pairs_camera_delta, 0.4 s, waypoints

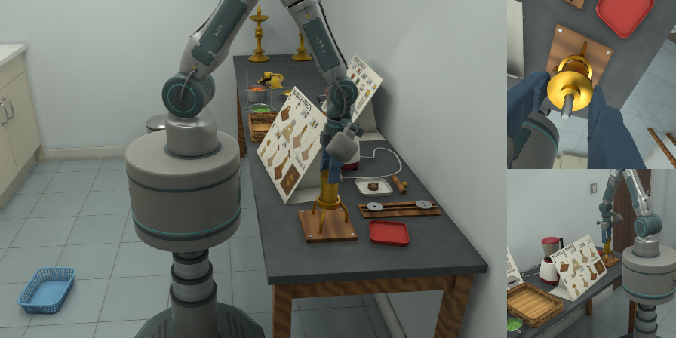R 224 27 1366, -4 93 36, 18 36 -92, 58. Base. Camera 825, -1 -89 -45

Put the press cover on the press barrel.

position x=-1 y=+0 z=+0 rotation rx=+0.5 ry=-0.4 rz=+0.0 grip=+12 | base forward=+0 left=+0 turn_left=+0.0
